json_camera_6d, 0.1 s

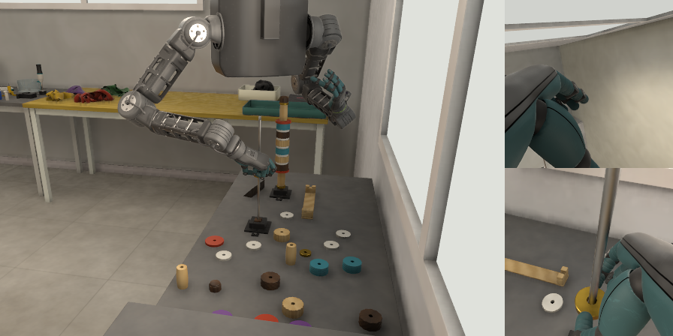R 24 28 1406, 9 67 74, 98 6 -18, 19, tips 18 23 107, 17 69 108, 6 45 64, -10 42 57. L 237 -316 1467, -77 -58 -28, -32 -4 95, 96, tips 15 12 123, 21 -106 124, 4 -106 125, -13 -107 122. Base. Camera 695, 1 -94 -34
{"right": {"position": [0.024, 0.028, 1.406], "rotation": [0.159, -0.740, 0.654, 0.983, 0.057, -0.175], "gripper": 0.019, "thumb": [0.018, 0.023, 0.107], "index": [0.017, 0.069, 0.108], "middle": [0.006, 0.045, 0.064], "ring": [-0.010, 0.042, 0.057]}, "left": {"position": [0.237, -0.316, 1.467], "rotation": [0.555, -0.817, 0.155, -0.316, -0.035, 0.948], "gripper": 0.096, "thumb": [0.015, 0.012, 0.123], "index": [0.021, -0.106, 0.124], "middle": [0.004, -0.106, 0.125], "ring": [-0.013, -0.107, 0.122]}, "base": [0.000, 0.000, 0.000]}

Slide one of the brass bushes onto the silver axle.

{"right": {"position": [0.023, 0.069, 1.422], "rotation": [0.160, -0.737, 0.656, 0.983, 0.057, -0.176], "gripper": 0.004, "thumb": [0.017, 0.025, 0.105], "index": [0.018, 0.064, 0.107], "middle": [0.006, 0.045, 0.064], "ring": [-0.010, 0.042, 0.057]}, "left": {"position": [0.237, -0.316, 1.467], "rotation": [0.555, -0.817, 0.156, -0.316, -0.035, 0.948], "gripper": 0.096, "thumb": [0.015, 0.012, 0.123], "index": [0.021, -0.106, 0.124], "middle": [0.004, -0.106, 0.125], "ring": [-0.013, -0.107, 0.122]}, "base": [0.000, 0.000, 0.001]}
